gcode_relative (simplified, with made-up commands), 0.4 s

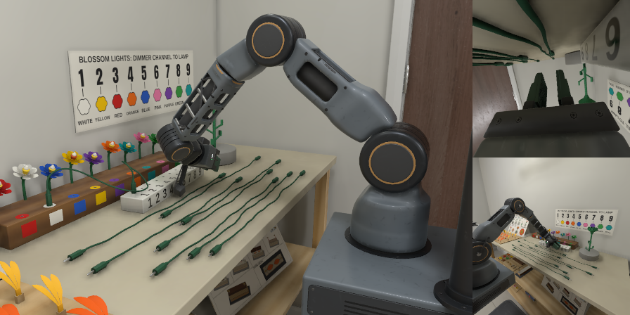R 532 -197 60, -8 -87 -49, 100 -8 -1, 20. Base. Camera 51 790 366, 37 -89 -25, -92 -38 0

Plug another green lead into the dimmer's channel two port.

G91 G1 X-0.7 Y-1.6 Z-4.4 A-0.6 B0.1 C0.4 S20.0
